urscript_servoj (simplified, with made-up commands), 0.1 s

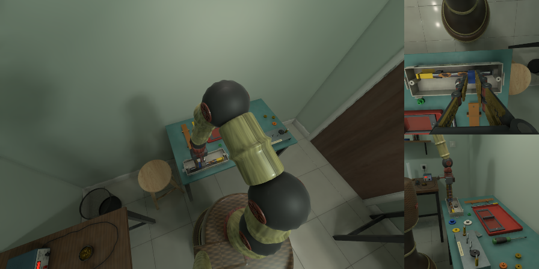R joints -19 14 45 104 -1 16 8, 432 142 828, 0 0 -100, -21 98 0, 19. Torso joints 266. Base. Camera 47 183 1745, 55 -8 -83, -15 -99 0
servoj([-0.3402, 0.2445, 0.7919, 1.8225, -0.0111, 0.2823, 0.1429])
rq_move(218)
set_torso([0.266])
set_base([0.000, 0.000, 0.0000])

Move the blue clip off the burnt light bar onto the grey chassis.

servoj([-0.3393, 0.2415, 0.7882, 1.8226, -0.0106, 0.2917, 0.1417])
rq_move(255)
set_base([0.000, 0.000, 0.0001])
